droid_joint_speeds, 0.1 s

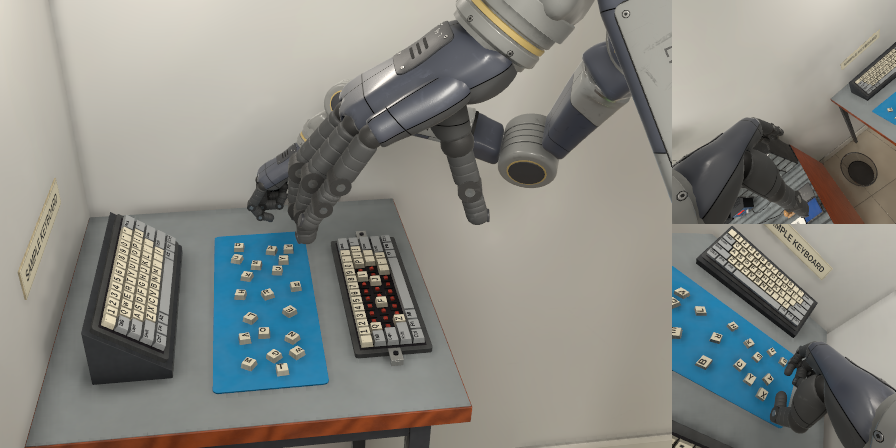R joints 53 40 -43 67 40 -64 -22, 580 -398 60, 0 1 -100, 99 11 0, 14, tips 17 26 106, 18 67 108, 6 43 74, -10 40 66, -22 39 59. L joints 54 94 -36 99 75 -115 35, 454 273 475, 0 0 -100, -100 0 0, 96, tips 15 12 123, 21 -106 124, 4 -106 125, -13 -107 122, -28 -104 102. Torso joints 674. Base. Camera 498 743 750, -1 -85 -52, -100 1 0

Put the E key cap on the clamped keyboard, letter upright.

[-0.07, -0.26, -0.05, 0.31, -0.54, 0.07, 0.72, 0.85, 0.000, 0.000, 0.000, 0.000, 0.000, 0.000, 0.000, 0.000, 0.000, 0.000, 0.000, 0.000, 0.000, 0.000, 0.000, 0.01, 0.00, 0.00, 0.00, 0.00, 0.00, -0.01, 0.00, 0.000, 0.000, 0.000, 0.000, 0.000, 0.000, 0.000, 0.000, 0.000, 0.000, 0.000, 0.000, 0.000, 0.000, 0.000, 0.000, 0.000, 0.000, 0.00]
